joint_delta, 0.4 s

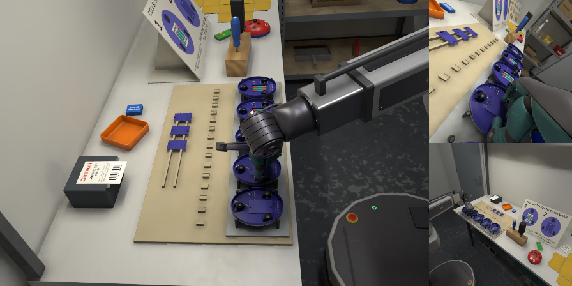R joints -25 82 79 -28 -98 120, 559 141 54, 1 9 -100, -8 -99 -9, 17, tips 16 22 105, 17 73 105, 6 36 86, -9 31 78, -18 32 70. Torso joints 689. Base. Camera 546 790 778, 13 -71 -69, -99 -8 -10

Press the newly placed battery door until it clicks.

R504501505546497546493t501504499i501495500m500500500r500500500l500500500 B500500500
